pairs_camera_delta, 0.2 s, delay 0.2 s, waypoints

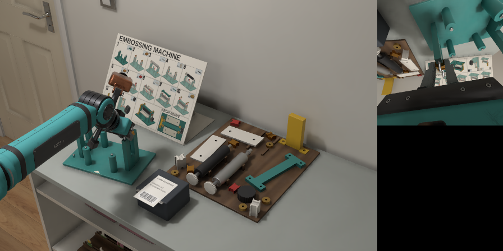R -199 31 1643, 27 36 89, -91 -22 36, 22. Base. Camera 1117, -3 -81 -58

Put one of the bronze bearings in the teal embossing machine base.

position x=+2 y=+33 z=+24 rotation rx=+0.1 ry=-0.2 rz=-0.7 grip=-22 | base forward=+1 left=+0 turn_left=+0.0
